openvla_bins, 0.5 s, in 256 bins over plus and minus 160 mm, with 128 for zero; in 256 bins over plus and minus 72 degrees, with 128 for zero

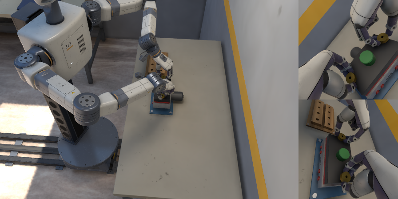R 68 -21 1357, 0 64 77, 56 -63 53, 18, tips 13 30 124, 23 64 125, 6 62 124, -10 40 60, -21 40 55. L 79 -124 1442, 0 63 78, -91 -33 26, 19, tips 15 -28 124, 23 -63 125, 6 -61 125, -10 -43 56, -22 -42 51. Base. Camera 1144, 0 -63 -77

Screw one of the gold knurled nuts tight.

128 128 129 128 168 177 8 128 127 128 128 128 128 128 128 128 128 129 126 128 129 126 127 128 128 128 168 177 12 128 128 128 128 128 128 128 128 128 128 128 128 128 128 128 128 128 128
